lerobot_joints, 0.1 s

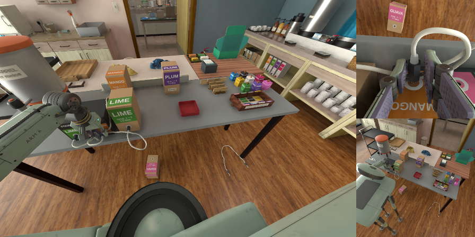R joints -85 100 88 109 -97 -78 -21, 681 226 856, 18 -2 -98, 7 100 0, 22. Torso joints 619. Base. Camera 231 -26 1347, 64 -22 -74, -32 -95 0
{"j1.pos": -84.6, "j2.pos": 100.3, "j3.pos": 88.2, "j4.pos": 109.4, "j5.pos": -96.7, "j6.pos": -78.2, "j7.pos": -21.3, "grip.pos": 19, "t1.pos": 618.6, "forward.pos": 0.0, "left.pos": 0.0, "turn_left.pos": 0.0}

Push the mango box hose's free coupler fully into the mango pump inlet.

{"j1.pos": -85.6, "j2.pos": 100.2, "j3.pos": 88.0, "j4.pos": 110.4, "j5.pos": -96.7, "j6.pos": -78.3, "j7.pos": -21.4, "grip.pos": 19, "t1.pos": 618.6, "forward.pos": 0.1, "left.pos": 0.0, "turn_left.pos": 0.0}
